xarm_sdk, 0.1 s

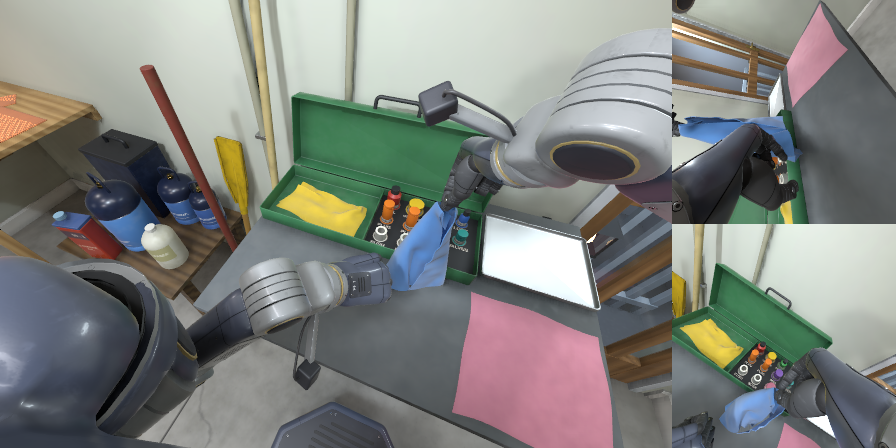R 430 -16 296, -2 15 -99, 100 8 0, 0, tips 15 45 123, 16 60 124, 6 44 65, -10 42 58, -22 41 53. L 349 74 122, 53 19 -83, -40 92 -5, 18, tips 15 -24 124, 15 -69 125, 7 -44 74, -10 -40 66, -21 -39 60. Base. Head 22 50. Camera 104 29 587, 59 24 -77, 38 -93 0
right.set_servo_cartesian([429.5, -15.8, 296.4, -179.9, -8.9, 94.8])
right.set_gripper_position(0)
right.move_thumb(15.5, 44.7, 123.2)
right.move_index(15.7, 60.0, 124.2)
right.move_middle(6.3, 44.1, 65.0)
right.move_ring(-10.3, 41.9, 57.8)
right.move_little(-22.0, 41.2, 52.5)
left.set_servo_cartesian([349.2, 74.1, 122.2, -176.8, 33.9, -154.6])
left.set_gripper_position(157)
left.move_thumb(15.2, -24.0, 124.0)
left.move_index(15.2, -69.4, 125.0)
left.move_middle(6.6, -44.0, 74.3)
left.move_ring(-9.6, -40.5, 65.9)
left.move_little(-21.2, -39.1, 59.7)
base.move(0.0, 0.0, 0.0)
head.move(22.1, 50.0)

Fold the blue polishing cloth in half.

right.set_servo_cartesian([430.3, -15.8, 295.6, -179.8, -8.9, 94.8])
right.move_thumb(15.5, 46.6, 122.6)
right.move_index(15.7, 56.4, 123.2)
right.move_middle(6.0, 44.4, 64.8)
right.move_ring(-10.4, 41.9, 57.7)
right.move_little(-21.4, 41.1, 52.2)
left.set_servo_cartesian([347.8, 60.5, 121.3, -176.8, 36.3, -158.6])
left.set_gripper_position(158)
left.move_thumb(15.4, -24.2, 124.0)
left.move_index(15.8, -70.3, 125.9)
left.move_middle(6.5, -44.0, 74.3)
left.move_ring(-9.7, -40.6, 66.4)
left.move_little(-21.1, -39.0, 59.7)
base.move(0.0, -0.2, 0.0)
